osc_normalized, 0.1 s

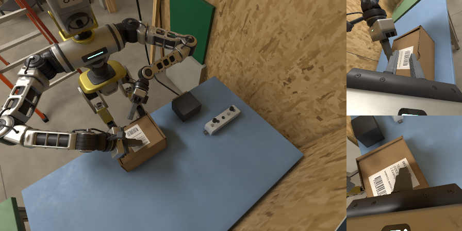R 534 -46 986, 20 69 -70, 96 -27 1, 0. L 421 -18 1016, 52 -77 -37, -57 0 -82, 27. Base. Camera 829 -76 1656, -41 29 -86, 59 81 -1

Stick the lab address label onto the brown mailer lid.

[-0.006, -0.001, 0.050, 0.000, 0.000, 0.000, 0.99, -0.022, 0.108, 0.069, 0.000, 0.000, 0.000, 0.04, 0.000, 0.000, 0.000]
